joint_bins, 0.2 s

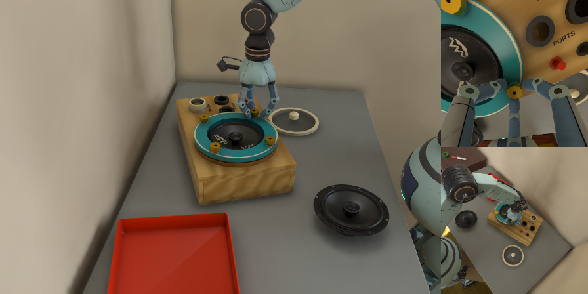R joints 2 30 101 0 45 118, 501 -20 135, 0 0 -100, -52 -86 0, 30, tips 0 -23 147, 20 12 147, -20 11 147. Torso joints 318. Base. Camera 318 918 688, 23 -78 -58, -96 -28 1

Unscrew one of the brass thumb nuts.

128 128 128 129 128 218 54 128 128 128 128 128 128 128 128 128 128 128 128 128
